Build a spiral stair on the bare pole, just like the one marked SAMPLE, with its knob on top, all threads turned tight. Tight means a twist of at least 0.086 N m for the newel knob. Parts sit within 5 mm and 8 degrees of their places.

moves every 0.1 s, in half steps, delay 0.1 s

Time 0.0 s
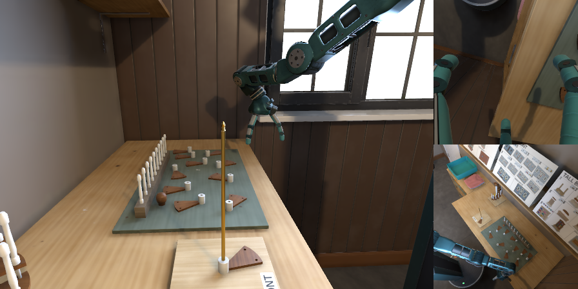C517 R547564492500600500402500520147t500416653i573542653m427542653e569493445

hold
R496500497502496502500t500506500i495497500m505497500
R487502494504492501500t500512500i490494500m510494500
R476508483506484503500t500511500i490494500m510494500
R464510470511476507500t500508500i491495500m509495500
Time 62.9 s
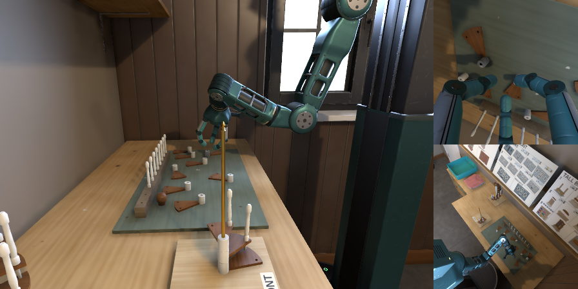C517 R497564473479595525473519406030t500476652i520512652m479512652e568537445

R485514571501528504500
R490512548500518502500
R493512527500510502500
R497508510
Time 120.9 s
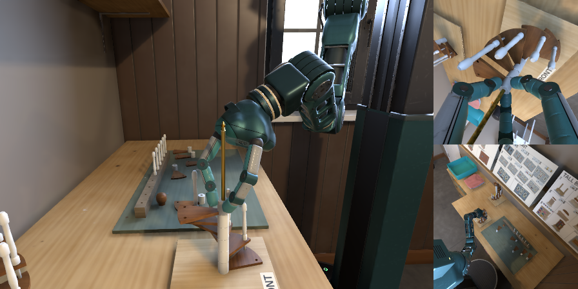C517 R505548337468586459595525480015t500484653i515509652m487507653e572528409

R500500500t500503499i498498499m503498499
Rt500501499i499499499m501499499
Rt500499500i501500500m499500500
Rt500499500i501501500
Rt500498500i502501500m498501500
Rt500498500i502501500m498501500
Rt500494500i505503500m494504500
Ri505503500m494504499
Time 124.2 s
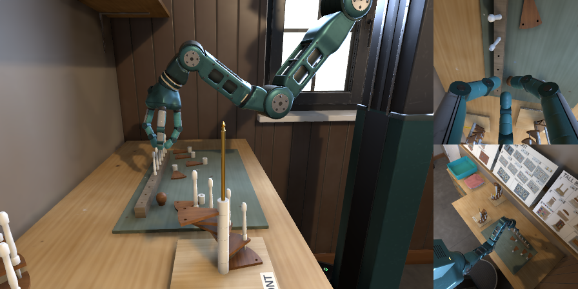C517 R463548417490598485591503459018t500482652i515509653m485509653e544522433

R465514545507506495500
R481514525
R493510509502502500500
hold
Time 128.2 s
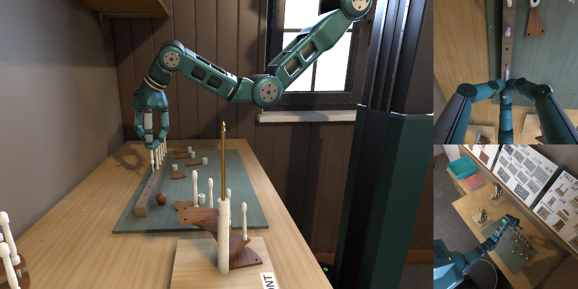C517 R458548416497599489590498457001t500490652i507504652m493504653e535514431

R536474372505506489500
R542472370507508489500
R546466369509510493500
R550462371508512497500t500506497i493495495m508494494
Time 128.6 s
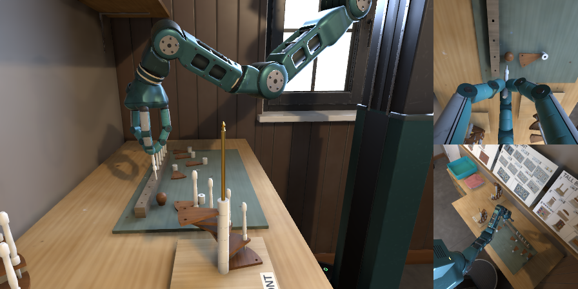C517 R465543389504600493589493454001t500490652i507504652m493504653e534505415

R552460374506512499500t500505497i494495496m507495495
R555460376504510501500i494495496m507495495
R555462382501504504500i494495497m507495496
R555466394497500506500t500505498i494495497m507495496
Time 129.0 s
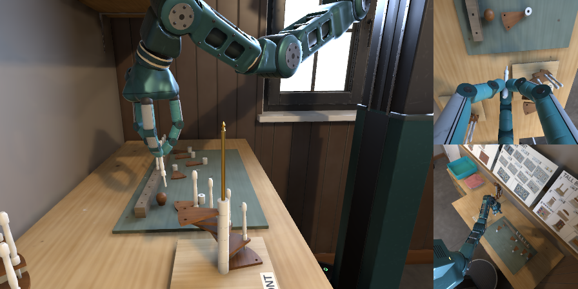C517 R475536365505600497585494447001t500490652i508504652m493504652e537491396

R551474411497498506500i494495496m507495496
R542484432497496504500i494495496m507495496
R528496454496496502500i494495496m507495496
R518504471496496501500i494495496m507495495
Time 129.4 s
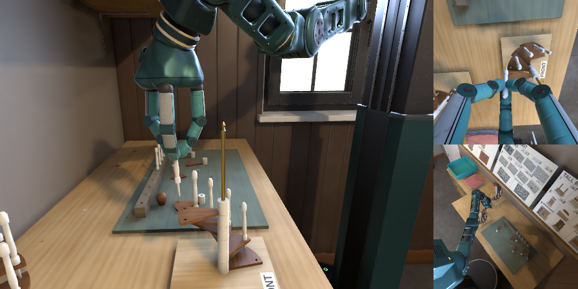C517 R487529342500600496585498447002t500490652i508504652m492504652e543483385

Ri494495496m507495495
Ri494495496m507495495
R500500500i494495496m507495496
Ri494495496m507495496
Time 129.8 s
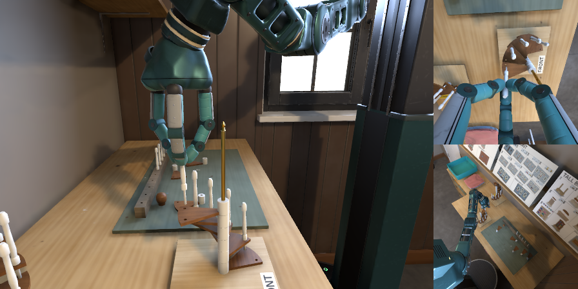C517 R489530338500600495586497449001t500490652i508504652m492504652e545482384

Ri494495496m507495496
Ri494495497m507494496
R500502500502500504500i494495497m507494496
R500506500503500506500i494495497m507494496
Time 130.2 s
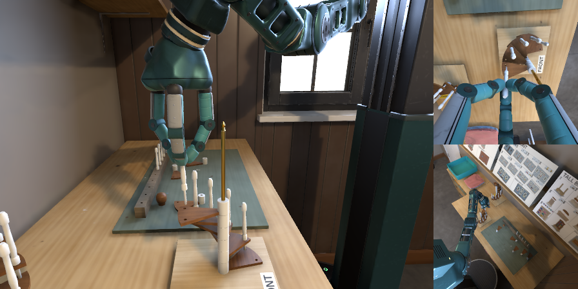C517 R489530338500600494586497449002t500490652i508504652m492504652e545482384

R502510500i494495496m507494496
R502510500500500502500i494495496m507494496
R500510500i494495496m506494496
R500510502i494495496m506494495
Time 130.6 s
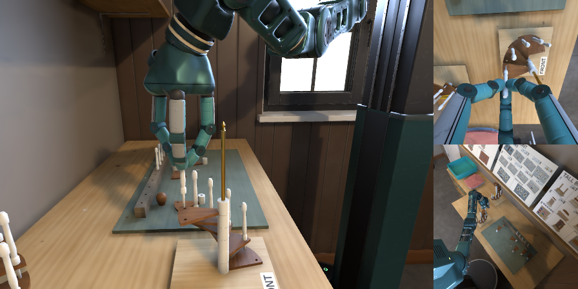C517 R489531338497600496586500449002t500490652i508504652m492504653e546484383

Ri494495496m506494495
Ri494495496m506494496
Ri495495496m506494496
Ri495495496m506494496
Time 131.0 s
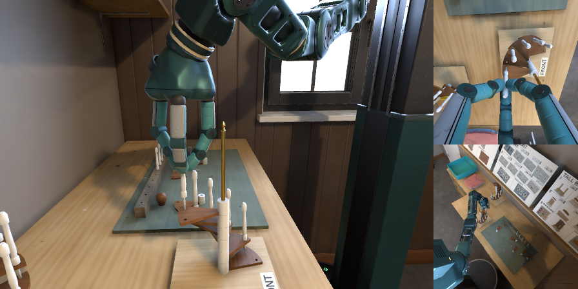C517 R489533338497600496586500449002t500490652i507504652m492504652e546485384

R500500500i495495496m506494496
R500508502i494495496m506494496
R501516506i494495496m506494496
R501518508i494495497m506494496
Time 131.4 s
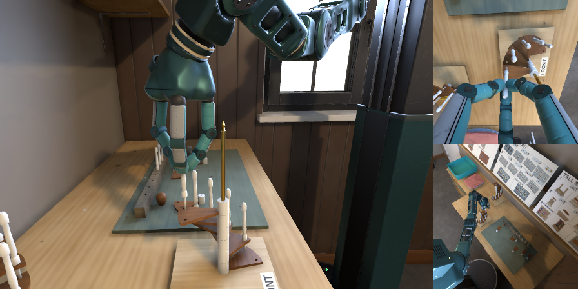C517 R489533338497600496586500449002t500490652i508504652m492504652e546485384

R501516506i495495497m506494496
Ri494494496m506494496
R500504500t500506497i494494496m506494496
Ri494494496m506494496
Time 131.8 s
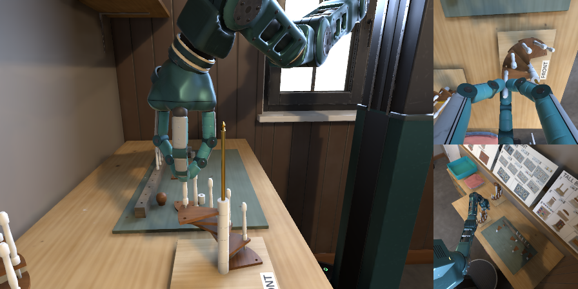C517 R490536340497600496586500449002t500490652i508504652m492504652e547488385

Ri495494496m506494496
Ri494494496m506494496
R500502500i495494496m506494496
R500506500i495495496m506494496
R500508500i495495496m506494496
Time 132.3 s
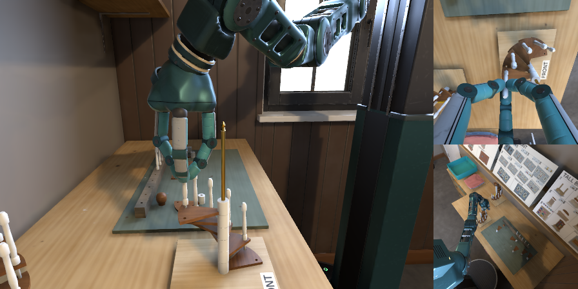C517 R490537339497600496586500449002t500490652i508504652m492504652e547488385

R500508500i495494497m506494496
R500506500i494494497m506494496
Ri494494497m506494496
Ri495494496m506494496
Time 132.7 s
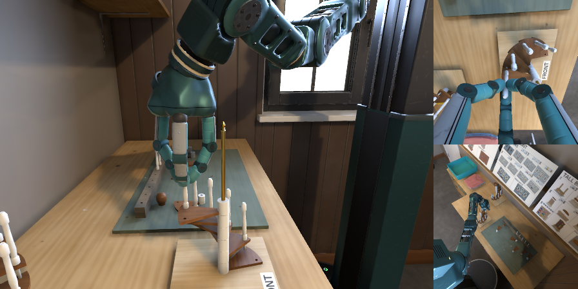C517 R490538339497600496586500449002t500490652i508504652m492504652e547488385

Ri495494496m506494496
Rt500504498i496496497m505496497
Rt500501499i499499499m502498499
Rt500499500i501500500m499500500
Rt500499500m499501500
Rt500498500i502501500m498501500
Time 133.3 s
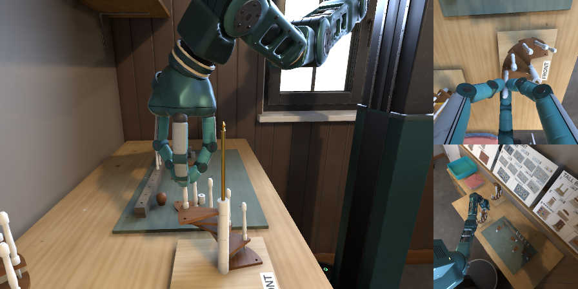C517 R490538339497600496586500449003t500489652i508505652m492505652e547488385

R500500500t500498500i502501500m498501500
Rt500494500i506504500m494503500
Rm494503500
Ri505503500
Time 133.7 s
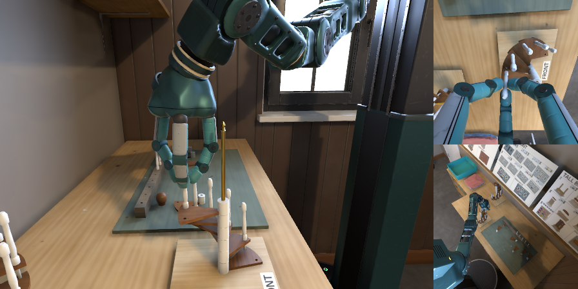C517 R490539339497600496586500449008t500487652i510506652m490506652e547488385

hold
hold
hold
R500486500
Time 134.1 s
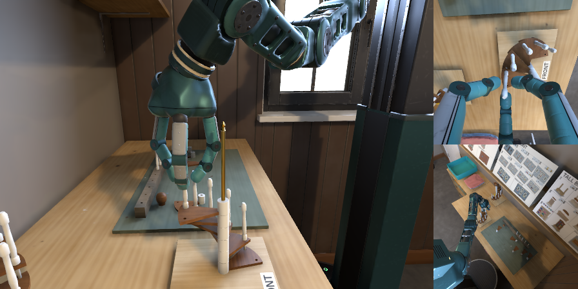C517 R490538339497600496586500449019t500482652i516509652m485509652e547488385

R500472500
R500462502
R497460504t500496500i503502500m497502500
R486464520501502504500t500494500i505503500m495503500
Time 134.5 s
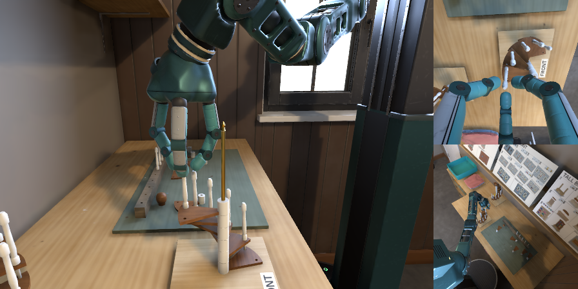C517 R490532339497600496586500449020t500482652i516509652m484509652e546487385

R477472537501502506500
R468482565501502508500
R461488586499502510500
R465502605497502510500
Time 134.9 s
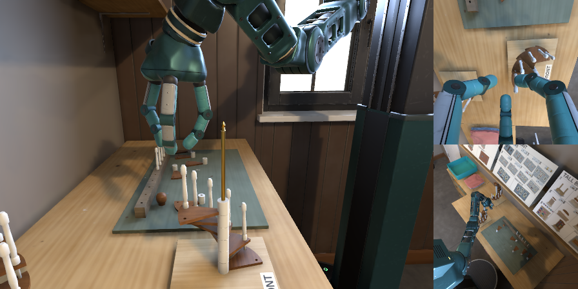C517 R484527350492600496585505448030t500476652i521512652m480512652e545491388

R473516618497504510500
R485532631497506510500
R491542636497506508500
R500548639497504506500
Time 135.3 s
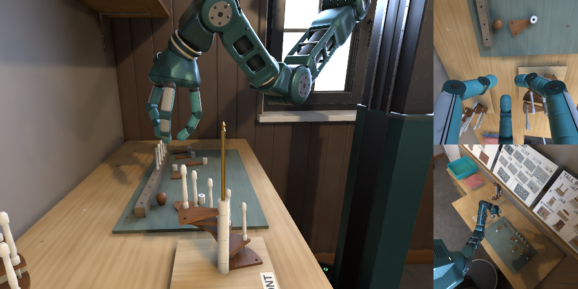C517 R479531376484598493583510445031t500476652i521512652m480512652e545509403

R506552640497504506500
R510554640497504506500
R510556640497504504500
R510554640498504502500
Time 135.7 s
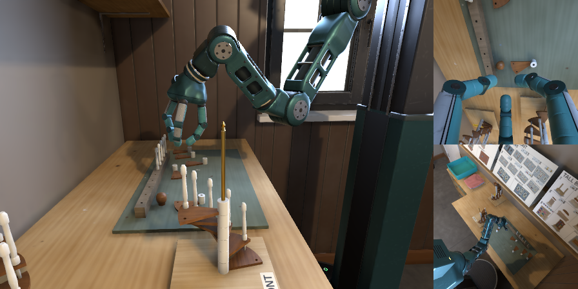C517 R480542406479597491581512442031t500476652i521512652m480512652e552526423

R508552638498504500500
R504550639498504500500
R498548641498506500500
R496544644498506500500
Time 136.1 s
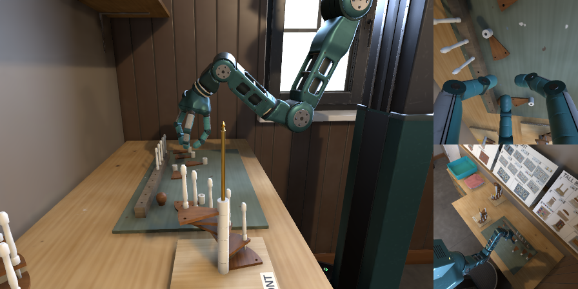C517 R482554436478597489579511440031t500476652i521512652m480512652e562534440

R494540644498506502500
R494534640500506502500
R495528632502508504500
R496524611
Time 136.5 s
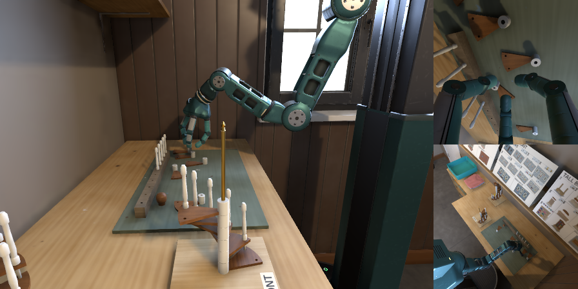C517 R480562467477597489576511436031t500476652i521512652m480512652e566536451

R499522587504506501500
R500518559504504501500
R500516534
R500510514
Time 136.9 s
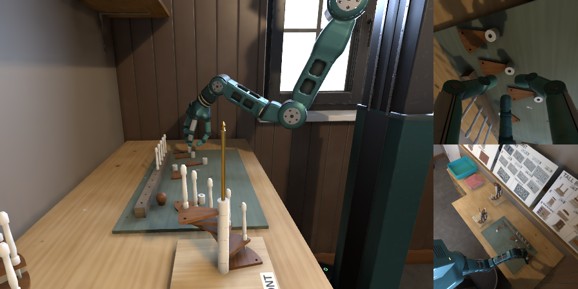C517 R480566483475597491574513434031t500476652i521512652m480512652e566536457

hold
hold
hold
hold
R500508500
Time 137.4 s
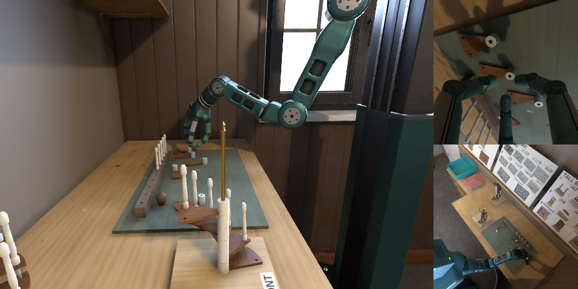C517 R480567484475597492574513434031t500476652i521512652m480512652e567536458

R500518500
R500532500
R500538500
R500534500
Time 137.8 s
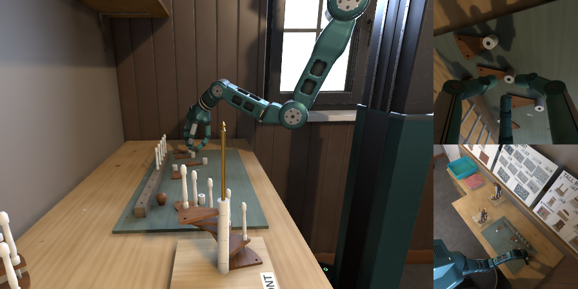C517 R480570485475597492574513434031t500476652i521512652m480512652e567536457

R500524500
R500512500
hold
hold
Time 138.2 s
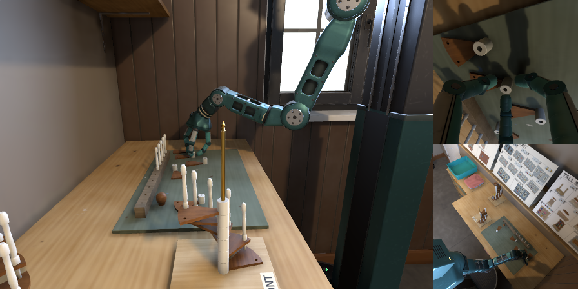C517 R480576485475597492574513434031t500476652i521512652m480512652e569536457

Rt500502500i498499500m502499500
Rt500504500i496498500m504498500
Rm504498500
Rt500504500i496498500m504497500
Rt500504501i496498500m504497500
Rt500504501i496498500m504497500
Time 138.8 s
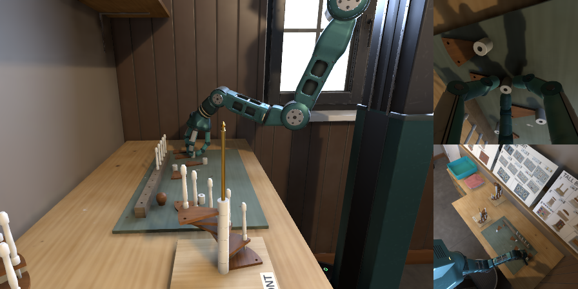C517 R480576485475597492574513434022t500480652i517510652m483510653e569537457

Rt500504500i496498500m505497500
Rt500506500i496498500m505497500
Rt500503499i497498499m503498498
Rt500506496i492495495m508495494
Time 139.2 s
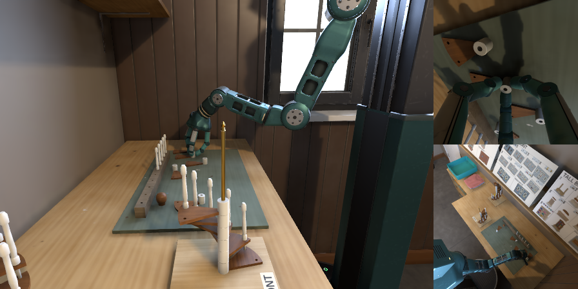C517 R480576484475597492574513434015t500484653i514508653m487508653e569536457

Rt500510494i487492492m513492491
Rt500511495i486492492m514492492
Rt500510495m513493493
hold
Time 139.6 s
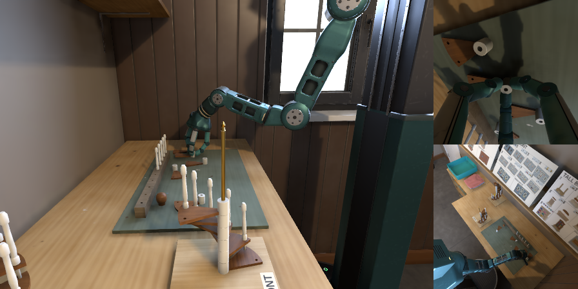C517 R480576485475597492574513434012t500486652i513508652m488507652e569537457

hold
R500488500
R500474498
R499470494
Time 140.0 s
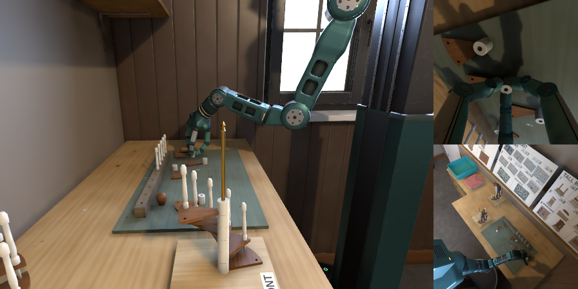C517 R480575484475597492574513434012t500486652i513508652m488507652e569536457

R500472486500498500500
R500472466500494502500
R500470441500490502500
R505466415498484502500
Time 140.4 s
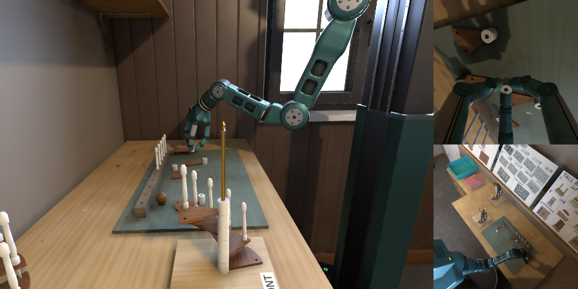C517 R480569481475596491575514435012t500486652i513508652m488507652e568536456

R510458392499480504500
R516452377501478504500
R521446368500478502500
R525446364500476500500
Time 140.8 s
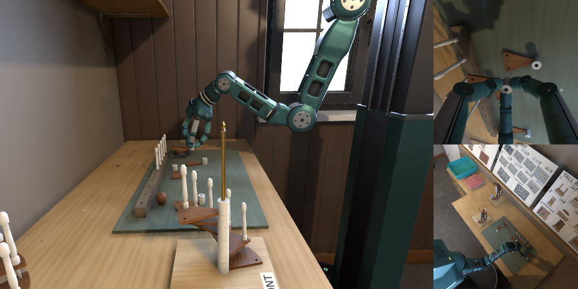C517 R482560459473596488583517446012t500486652i513508652m488507652e571538450

R525448364500476500500
R523448364500476498500
R520446362500478498500t500509496i486492492m513494494
R516446361499478496500m513494493
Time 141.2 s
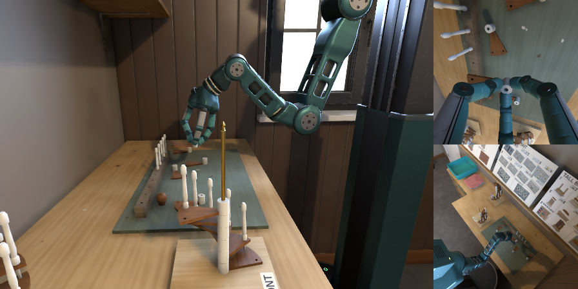C517 R487549430475596485591517461012t500486652i513508652m488507652e569537442

R512446359499480496500i486492491m513494493
R510446360501480494500m513494493
R510446360501480494500m513494493
R510444362501482496500m513494493
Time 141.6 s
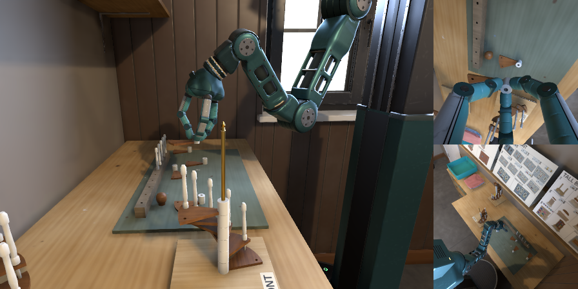C517 R490537399480596483596515475012t500486652i513508652m488507652e559531428

R515440363503484496500m513494493
R520436362503482496500m513494493
R525436366503482496500m513494493
R530438375503482496500m513494493
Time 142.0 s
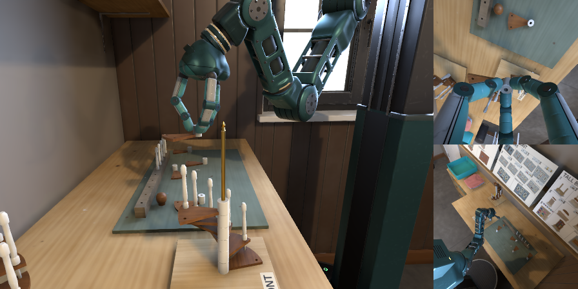C517 R493525369486598483599512489012t500486652i513508652m488507652e552518408

R535440383501482496500m513494493
R536450401502486498500m513495493
R530462423502488500500m513495493
R522482449500492500500m513495493
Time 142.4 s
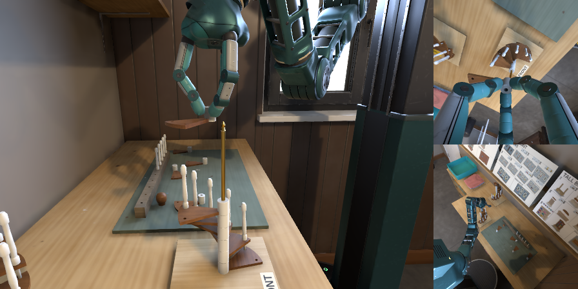C517 R501512344491598485600509501012t500486652i513508652m488507652e552503391

R514496468500494498500m513495493
R506500487m513495493
R501498496498498500500m513495493
Rm513495493
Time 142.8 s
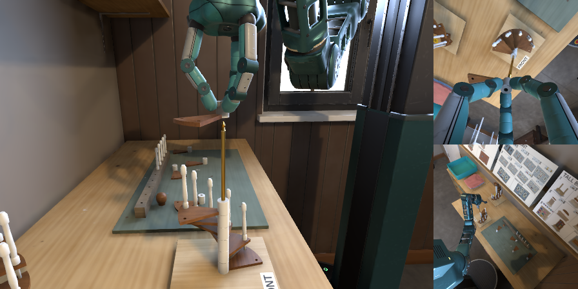C517 R504510336493599485599508506012t500486652i513508652m488507652e553499387

R500502502m513495493
Rt500508496i487493493m512496494
R500502502502500502500t500506497i489494494m510497495
R502504502506500503500i491495495m509498496
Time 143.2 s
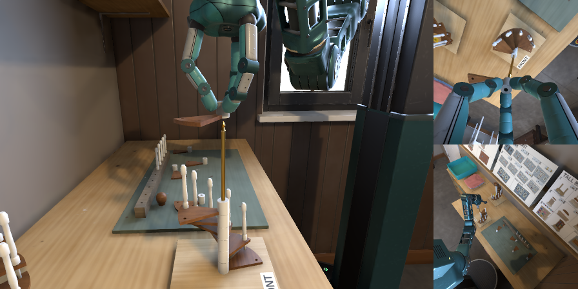C517 R504510336492598485599509506012t500486652i513508652m488507652e554499387

R502512500t500505498i492496496m508498497
R502516500502500502500t500504498i492496496m507498497
R500518500i492496496m507499497
R500516500t500503498i493496496m506499497
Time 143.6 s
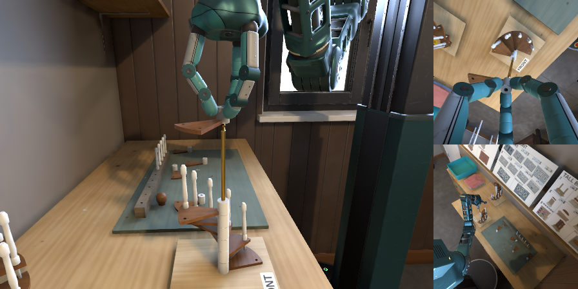C517 R504513337491599488599510507013t500485652i514508652m488507652e555500387

Rt500503499i493497497m506499498
R500504502m506499498
Rm506499498
R500500500m506499498
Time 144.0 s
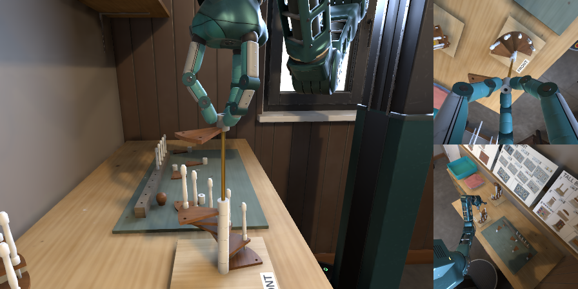C517 R504515337491599488599510507013t500485652i514508652m487507652e555502387

Rm506499498
Rm506499498
R500506500m506499498
R500518502496502502500m506499498
